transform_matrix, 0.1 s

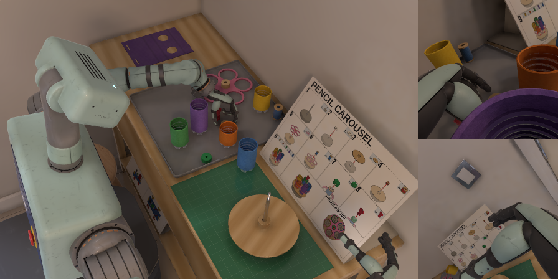R 495 -402 367, 24 97 -7, 90 -25 -37, 81, tips 13 -10 103, 18 89 104, 3 90 105. L 569 251 25, -12 -46 -88, -97 26 0, 30, tips 13 -10 104, 13 -68 106, 5 -37 62. Base. Camera 49 -641 1116, 30 58 -75, 89 -45 1
right matrix: 0.372 0.896 0.243 0.495 -0.031 -0.250 0.968 -0.402 0.928 -0.368 -0.066 0.367; gripper: 0.081; thumb: 0.013 -0.010 0.103; index: 0.018 0.089 0.104; middle: 0.003 0.090 0.105
left matrix: -0.230 -0.965 -0.122 0.569 -0.851 0.261 -0.456 0.251 0.472 -0.001 -0.882 0.025; gripper: 0.030; thumb: 0.013 -0.010 0.104; index: 0.013 -0.068 0.106; middle: 0.005 -0.037 0.062
base: 0.000 0.000 0.000

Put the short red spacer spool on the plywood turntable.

right matrix: 0.372 0.896 0.243 0.494 -0.031 -0.250 0.968 -0.402 0.928 -0.368 -0.066 0.368
left matrix: -0.231 -0.965 -0.121 0.568 -0.851 0.260 -0.456 0.248 0.472 -0.002 -0.882 0.019
